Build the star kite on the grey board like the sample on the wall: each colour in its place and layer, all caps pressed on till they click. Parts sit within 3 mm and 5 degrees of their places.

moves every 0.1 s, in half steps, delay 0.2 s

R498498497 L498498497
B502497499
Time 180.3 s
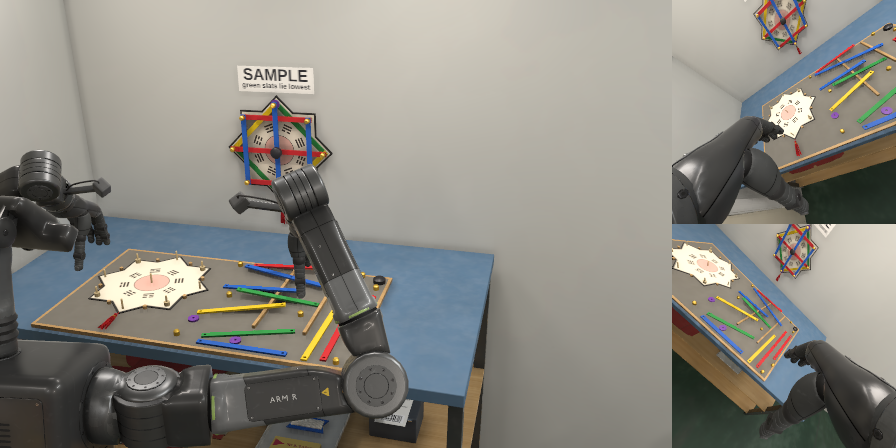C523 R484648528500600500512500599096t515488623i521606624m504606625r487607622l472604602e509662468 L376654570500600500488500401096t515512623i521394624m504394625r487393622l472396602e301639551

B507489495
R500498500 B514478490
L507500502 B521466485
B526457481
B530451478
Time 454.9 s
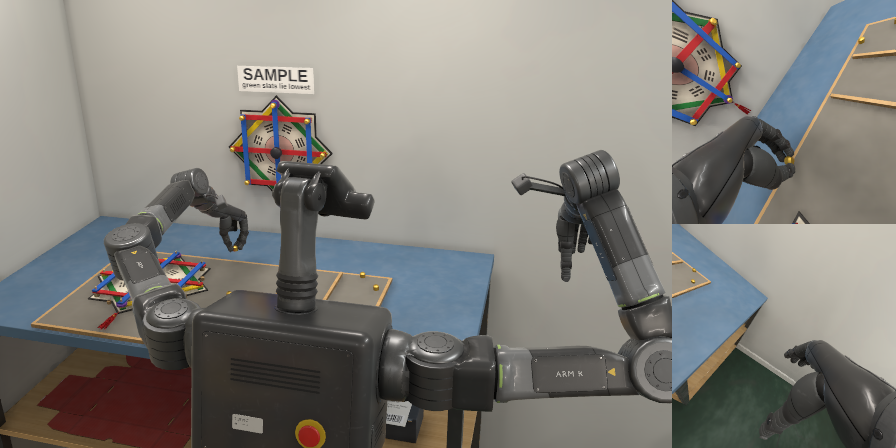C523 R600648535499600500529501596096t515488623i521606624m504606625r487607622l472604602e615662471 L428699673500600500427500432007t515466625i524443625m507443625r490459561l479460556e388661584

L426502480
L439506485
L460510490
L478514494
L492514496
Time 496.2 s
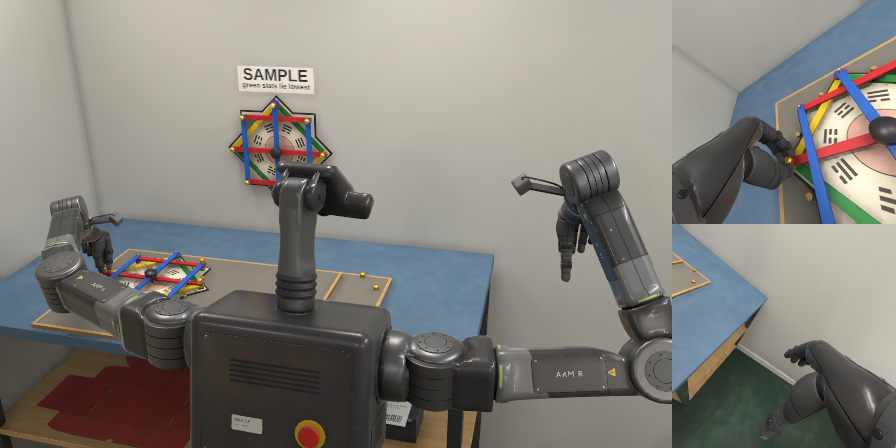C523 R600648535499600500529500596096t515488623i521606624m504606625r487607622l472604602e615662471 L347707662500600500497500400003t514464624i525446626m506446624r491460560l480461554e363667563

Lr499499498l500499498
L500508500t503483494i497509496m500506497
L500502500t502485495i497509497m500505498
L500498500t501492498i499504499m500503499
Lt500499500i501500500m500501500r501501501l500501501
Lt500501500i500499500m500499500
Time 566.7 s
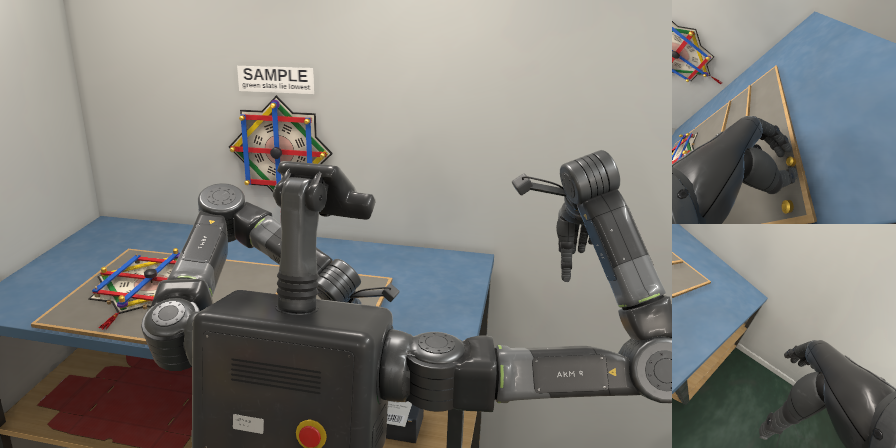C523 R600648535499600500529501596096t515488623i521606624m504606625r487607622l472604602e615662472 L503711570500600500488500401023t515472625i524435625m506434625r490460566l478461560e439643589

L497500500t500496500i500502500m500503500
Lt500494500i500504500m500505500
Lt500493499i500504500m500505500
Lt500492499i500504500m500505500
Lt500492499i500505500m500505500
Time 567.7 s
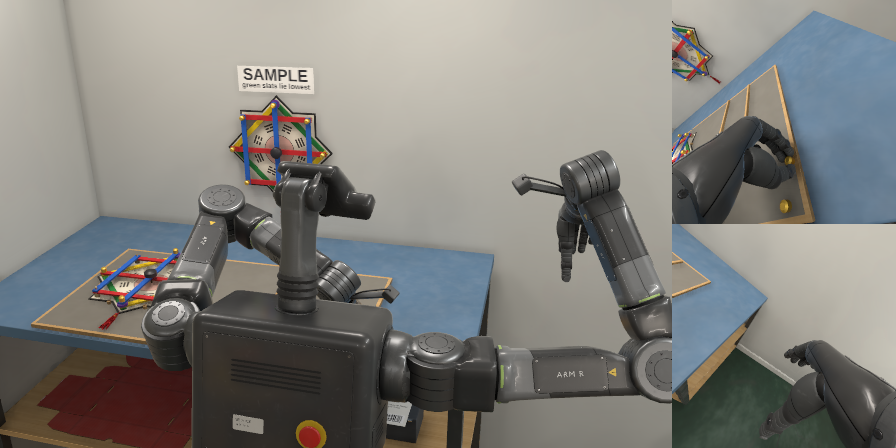C523 R600648535499600500529501596096t515488623i521606624m504606625r487607622l472604602e615662472 L504711569500600500488500401008t515467625i524443626m506445626r490460566l478461560e438643589

L497498500t501491497m500502498r500500497l501500497
L497484500t501490497i499503499m500503498
L497470500i499504499r500500497l501500497
L499464498r500500497
L499468498i499505498l500499498
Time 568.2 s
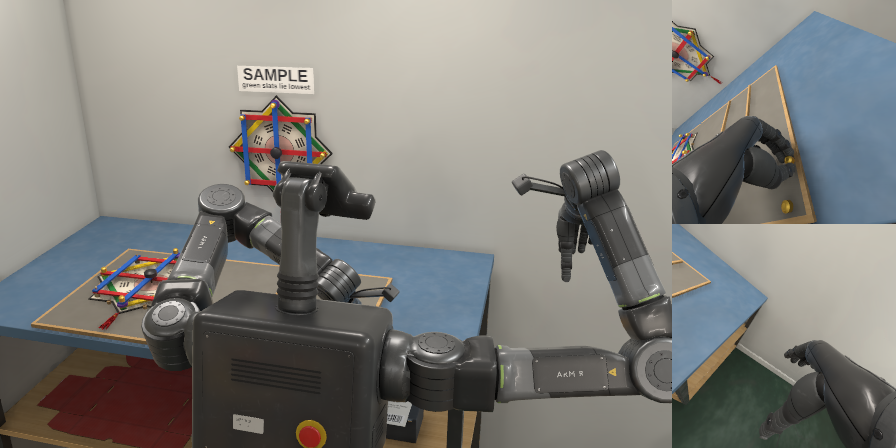C523 R600648535499600500529501596096t515488623i521606624m504606625r487607622l472604602e615662472 L503710570500600500488500401006t515465625i524442626m506445625r490460563l479461557e438643589

L497480500
L497490500r500499499l500499499
hold
hold
Lm500504499r500499499l500499499
hold
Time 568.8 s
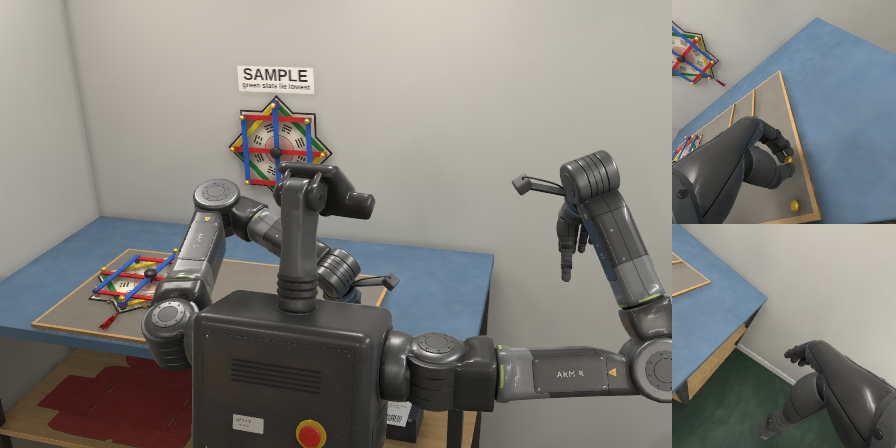C523 R600648535499600500529501596096t515488623i521606624m504606625r487607622l472604602e615662472 L503704570500600500488500401006t515465625i524443626m506445625r490460560l479460554e437640588

hold
L497482500e498484494
L491468502
L476468508
L455480516
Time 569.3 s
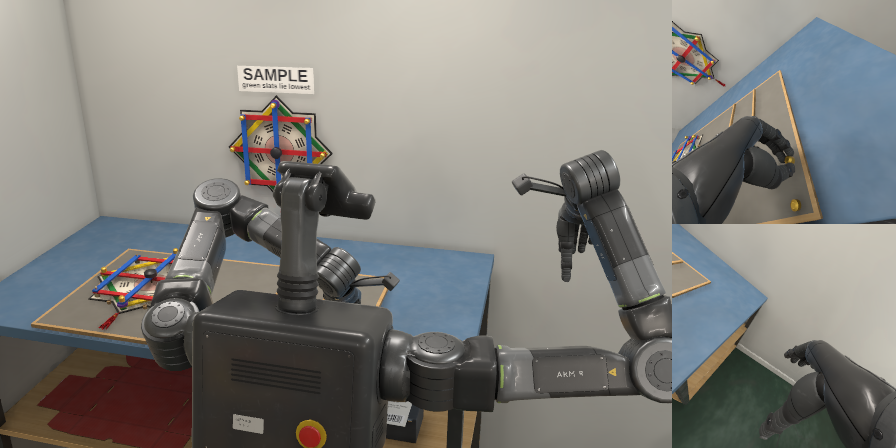C523 R600648535499600500529501596096t515488623i521606624m504606625r487607622l472604602e615662471 L503702570500600500488500401006t515465625i524443626m507445626r490459559l478459554e436637588

L430488529
L408494537
L395498543500498500500e367514488
L392498545e359518477
L392496545500498500500e358526463
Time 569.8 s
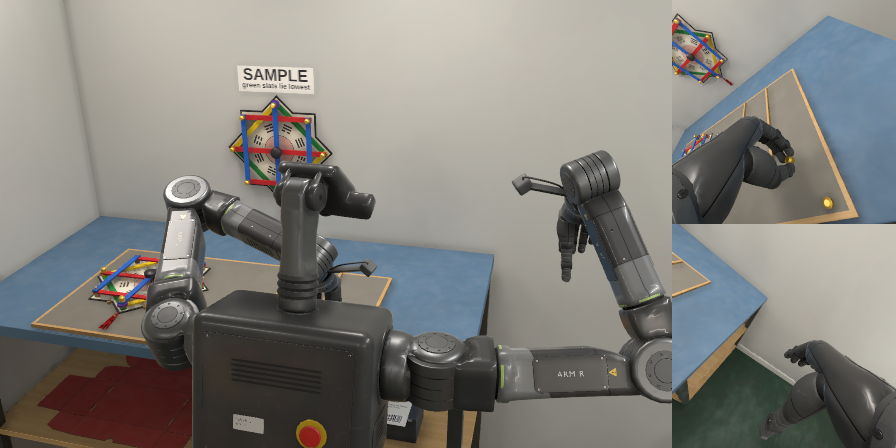C523 R600648535499600500529501596096t515488623i521606624m504606625r487607622l472604602e615662471 L491699575500600500488500401006t515465625i524443626m507445626r490459559l478459554e419638588

L392498545500498500500e359536450
L390500546e361544436
L388500547501498502500e369546423
L387498546501498502500e378548411
L390498543
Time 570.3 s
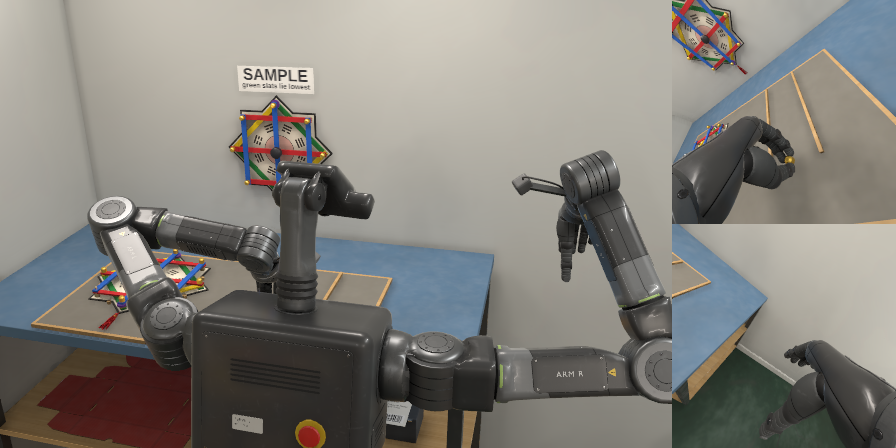C523 R600648535499600500529501596096t515488623i521606624m504606625r487607622l472604602e615662471 L461699588500600500490500401006t515465625i524443626m507445626r490459559l478459554e376648573

L392498545500498500500
L390498546500496500500
L388498547
L390498546
L390500546501498502500
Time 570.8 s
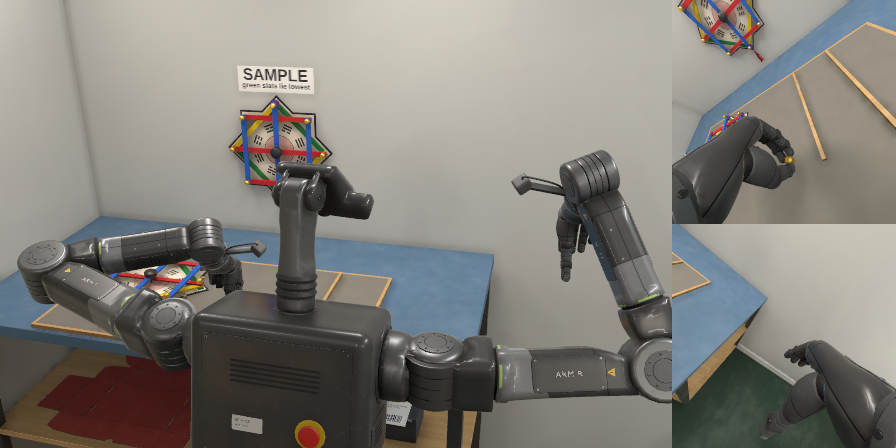C523 R600648535499600500529501596096t515488623i521606624m504606625r487607622l472604602e615662471 L436699599500600499492499400006t515465625i524443626m507445626r490459559l478459554e357659554

L390498546
L392498545
L393498544502498499500
L390498546e491518464
Re498498497 L390498546501498502500e495514476
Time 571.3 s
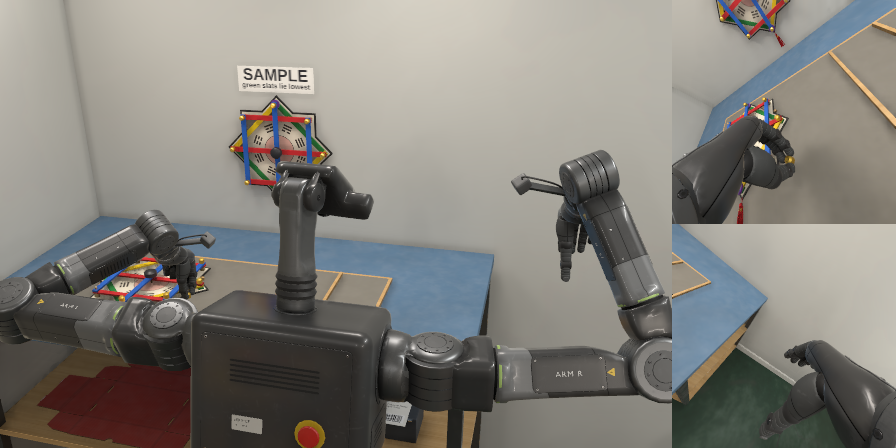C523 R600648535499600500529501596096t515488623i521606624m504606625r487607622l472604602e615662471 L408699611500600500493499400006t515465625i524443626m507445626r490459559l478459554e348667535

L393498547501498502500e499510486
L393498547e499504496
L392500545500498500500
L393498544
L394496545501498502500
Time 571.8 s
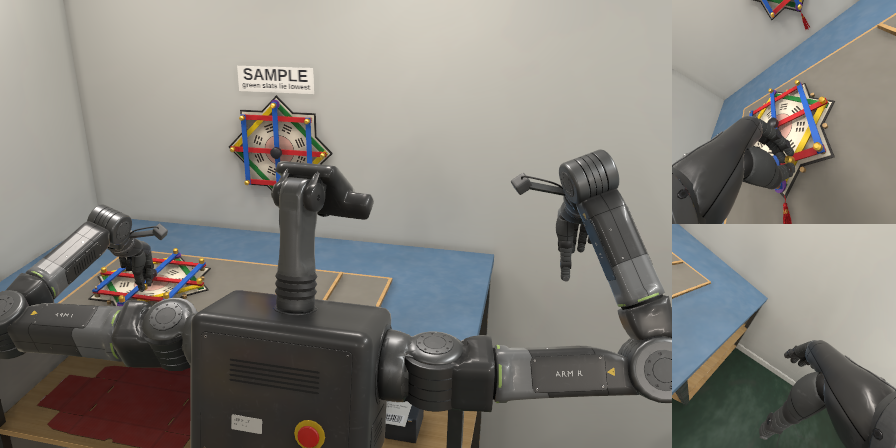C523 R600648535499600500529501596096t515488623i521606624m504606625r487607622l472604602e615662471 L378699624500600500494500400006t515465625i524443626m507445626r490459559l478459554e347670530

L400500543501498502500t500493499m499504498
L416500537
L433504527501498502500
L460512517
L480516507
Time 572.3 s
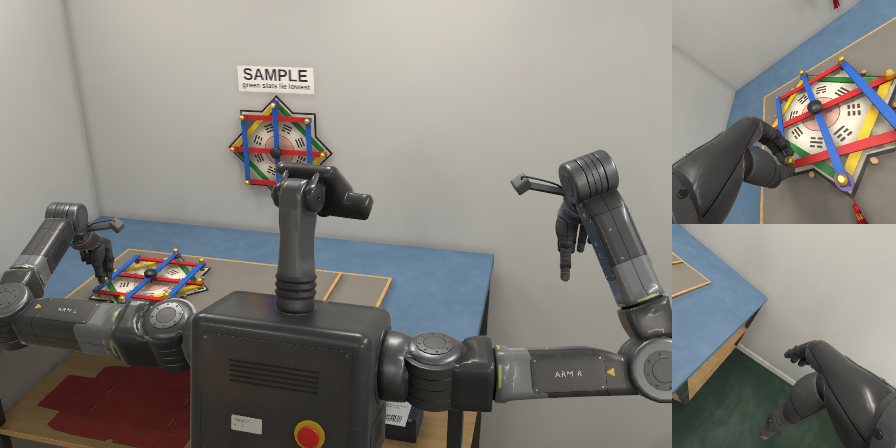C523 R599648535499600500529500596096t515488623i521606624m504606625r487607622l472604602e615662471 L355699634500600499496499400006t515465625i524443625m506446625r490459559l478459554e348668534

L496512501
L499504498
L502500499
hold
hold
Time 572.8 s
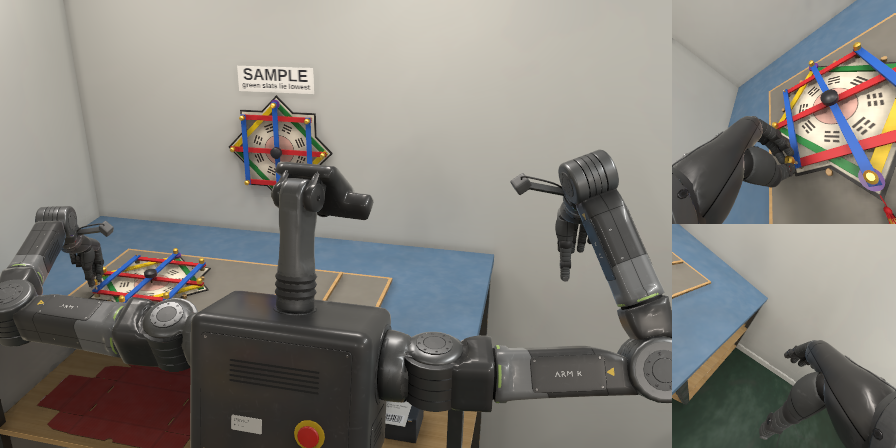C523 R599648535499600500529501596096t515488623i521606624m504606625r487607622l472604602e615662471 L349702636500600500496500400006t515465625i524443625m506446625r490459559l478459554e348667536

hold
hold
hold
L503496498
hold
hold
L502498499
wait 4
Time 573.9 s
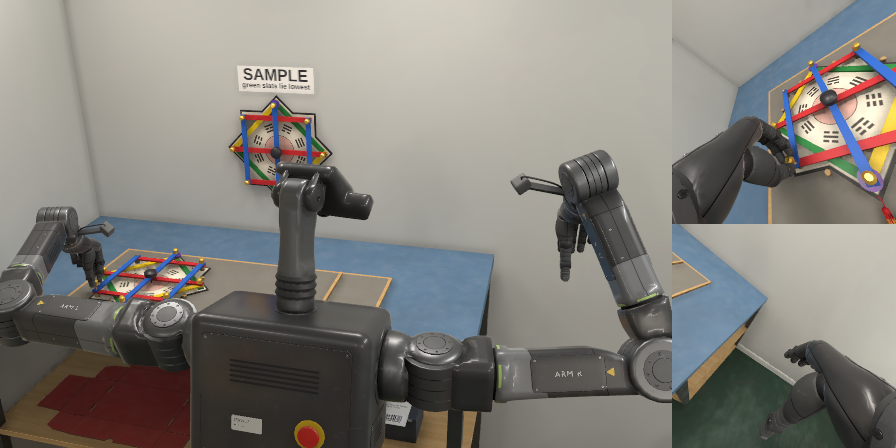C523 R599648535500600500529501596096t515488623i521606624m504606625r487607622l472604602e615662471 L349703636500600500496500400006t515465625i524443625m506446625r490459559l478459554e348668535

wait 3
L502500499
L500502497
L500504497
L500506497
L502508499
L500508500
L500504500
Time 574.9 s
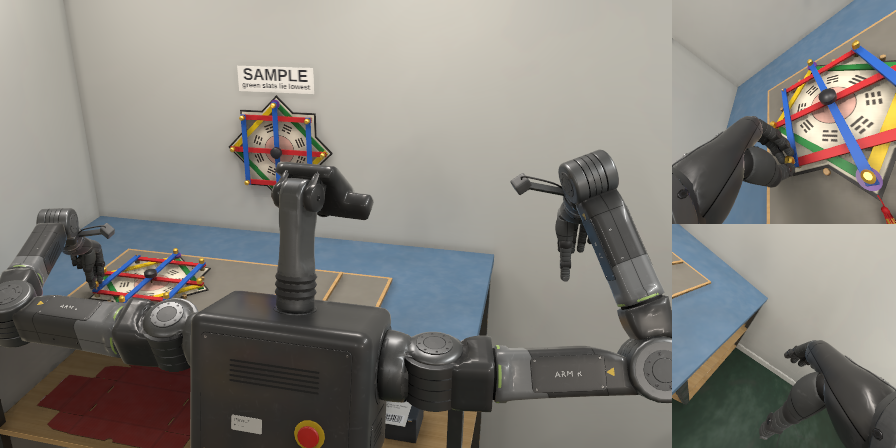C523 R599648535499600500529501596096t515488623i521606624m504606625r487607622l472604602e615662471 L349704636500600500496500400006t515465625i524443625m506446625r490459559l478459554e348668535

Lm500502499
hold
Ll500501500
hold
hold
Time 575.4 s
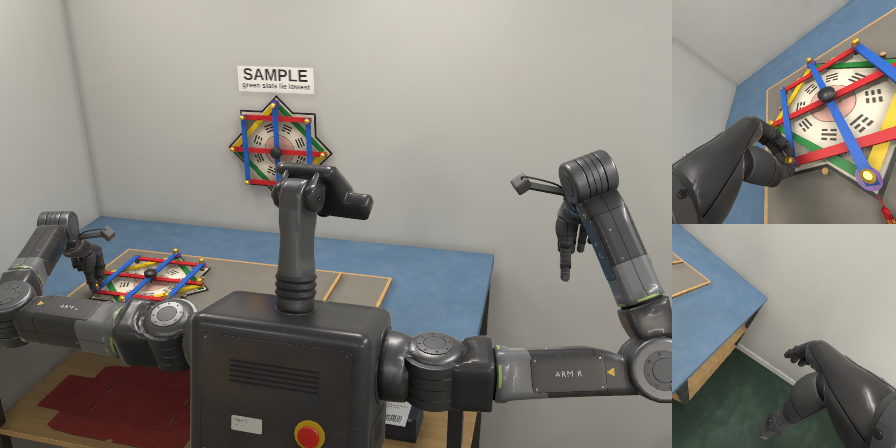C523 R599648535499600500529500596096t515488623i521606624m504606625r487607622l472604602e615662471 L349705636500600500496500400006t514465625i524443625m506446625r490459559l478459554e348668535

Lt500496499i500502500m500501500
Lt501500500i500501500m500501500l500499500
Lt500501500i500499500m500499500
Lt500502500i500498500m500498500
Lt500502500i500497500m500497500
Lt500503500i500497500m500497500
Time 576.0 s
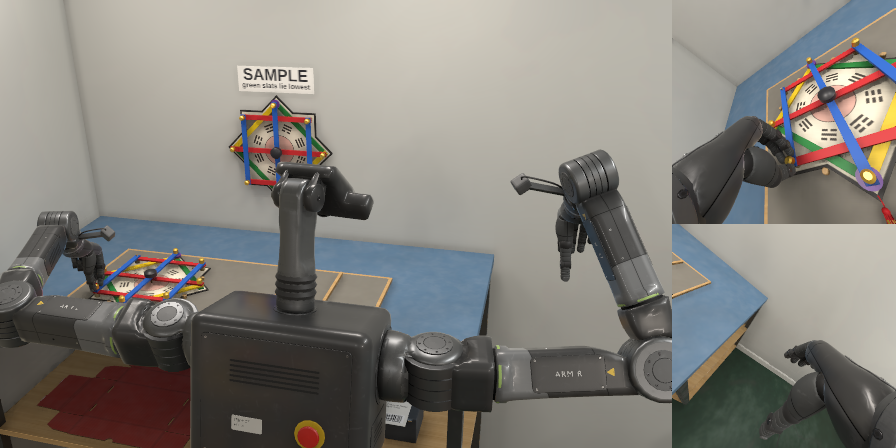C523 R599648535499600500529501596096t515488623i521606624m504606625r487607622l472604602e615662471 L349705636500600500496500400008t515466626i524443626m506445626r490459559l478459554e348668535

Lt500505499i500494499m500493499r500500502l500500502
Lt500503499i500496500r500501505
Ll501502503
Lr500501504l501502503
Lt501499500l501501503
